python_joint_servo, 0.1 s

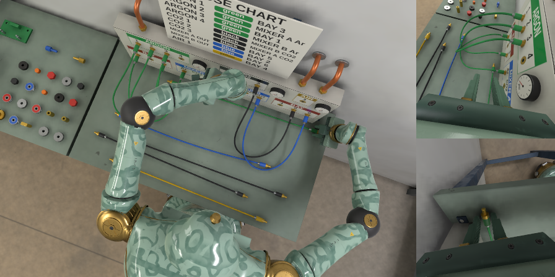R joints 90 45 -93 67 -98 75 -100, 621 -299 838, 13 31 -94, -98 -7 -16, 24. L joints 126 11 -123 76 -129 132 -84, 561 202 1030, -1 64 -77, 100 1 -1, 28. Torso joints 267. Base. Camera 254 35 2072, 15 5 -99, 35 -94 0
right.servo_j([1.571, 0.787, -1.627, 1.165, -1.718, 1.313, -1.739])
right.gripper.move(0.024)
left.servo_j([2.201, 0.184, -2.149, 1.325, -2.246, 2.302, -1.475])
left.gripper.move(0.028)
torso.move(0.267)
base.move(0.000, 0.000, 0.000)

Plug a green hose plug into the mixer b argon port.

right.servo_j([1.567, 0.785, -1.628, 1.166, -1.721, 1.307, -1.733])
left.servo_j([2.200, 0.183, -2.149, 1.322, -2.246, 2.302, -1.476])
